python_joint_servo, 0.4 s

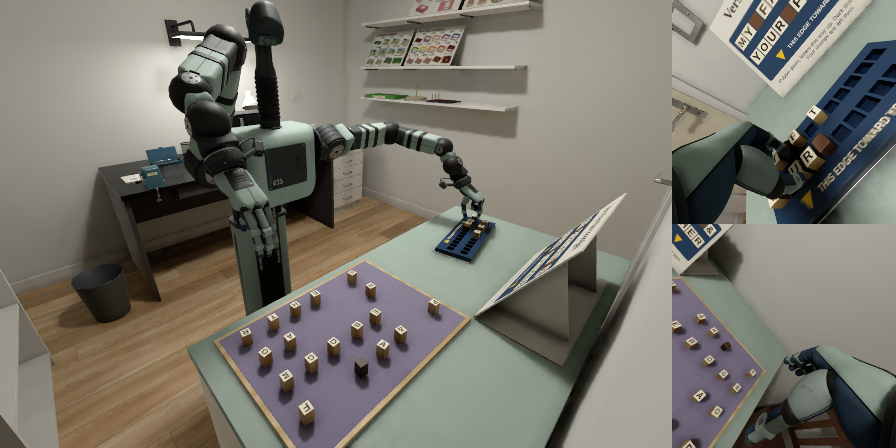R joints 164 -13 -38 115 -39 -18 -2, 482 -291 303, 0 0 -100, 100 0 0, 81, tips 13 -10 103, 18 89 104, 3 90 105, -11 90 102. L joints 149 89 23 84 44 2 -85, 465 569 62, 2 0 -100, -98 -17 -2, 15, tips 13 -20 104, 13 -59 105, 5 -37 54, -8 -35 48. Torso joints 693. Base. Camera 924 -498 561, -67 59 -45, 66 75 -1
right.servo_j([2.869, -0.231, -0.659, 2.001, -0.680, -0.317, -0.041])
right.gripper.move(0.081)
right.move_thumb(0.013, -0.010, 0.103)
right.move_index(0.018, 0.089, 0.104)
right.move_middle(0.003, 0.090, 0.105)
right.move_ring(-0.011, 0.090, 0.102)
left.servo_j([2.599, 1.557, 0.400, 1.471, 0.760, 0.030, -1.489])
left.gripper.move(0.015)
left.move_thumb(0.013, -0.020, 0.104)
left.move_index(0.013, -0.059, 0.105)
left.move_middle(0.005, -0.037, 0.054)
left.move_ring(-0.008, -0.035, 0.048)
torso.move(0.693)
base.move(0.000, 0.000, 0.000)

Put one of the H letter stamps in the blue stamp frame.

left.servo_j([2.657, 1.572, 0.454, 1.786, 0.901, 0.216, -1.304])
left.gripper.move(0.020)
left.move_thumb(0.013, -0.016, 0.104)
left.move_index(0.013, -0.062, 0.105)
left.move_middle(0.005, -0.036, 0.062)
left.move_ring(-0.008, -0.033, 0.055)
